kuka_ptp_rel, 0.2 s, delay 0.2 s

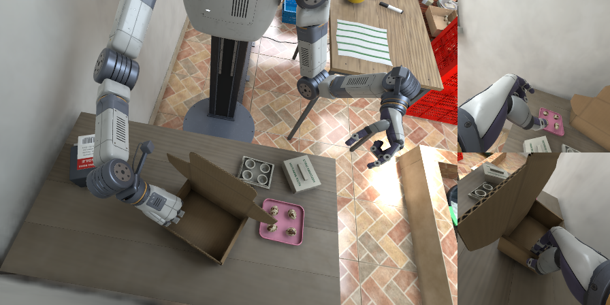R joints 62 9 -42 45 73 -78 -50, 669 -47 872, -13 4 -99, 30 96 0, 4, tips 14 33 125, 18 53 126, 4 53 125, -13 54 120, -25 51 109. L joints 7 20 47 120 64 -80 26, 486 422 1039, 54 -65 -53, -83 -51 -23, 45, tips 15 -4 125, 15 -84 125, 6 -44 75, -10 -40 66, -22 -39 60. Torso joints 689. Base. Camera 819 74 1583, -44 1 -90, -16 98 9

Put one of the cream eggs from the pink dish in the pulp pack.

R: PTP_REL {A1 0.58, A2 0.20, A3 0.13, A4 -1.42, A5 1.20, A6 -2.29, A7 -4.26}
R: GRIP(0.0)
L: PTP_REL {A1 0.06, A2 1.09, A3 -4.54, A4 -1.71, A5 -0.79, A6 2.13, A7 -10.69}
L: GRIP(25.5)
L: SET_thumb({thumb_x 0.0, thumb_y -10.7, thumb_z -0.7})
L: SET_index({index_x 1.0, index_y 16.0, index_z -1.9})
L: SET_middle({middle_x -0.1, middle_y -0.4, middle_z -3.1})
L: SET_ring({ring_x 0.1, ring_y -1.0, ring_z -2.0})
L: SET_little({little_x 0.8, little_y -1.0, little_z -1.8})
